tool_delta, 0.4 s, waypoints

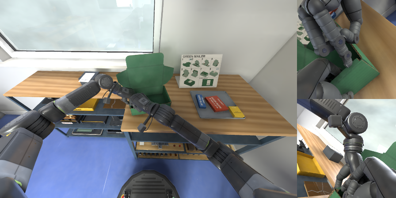R -93 433 355, -45 79 42, -58 -61 54, 0, tips 21 45 80, 17 52 126, 6 44 74, -10 40 66, -23 39 60. L -114 491 411, -1 99 11, -99 0 -12, 3, tips 15 -40 122, 20 -58 125, 4 -58 124, -13 -58 121, -28 -56 109. Base. Head 0 42. Camera 519, 0 73 68, 100 0 0

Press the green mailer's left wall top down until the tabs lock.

R497491514504500500500t500500500i501494498m500500500r500500500l500500500 L501499505500501500502t500502500i500498500m500498500r500498500l500499500 B500500500
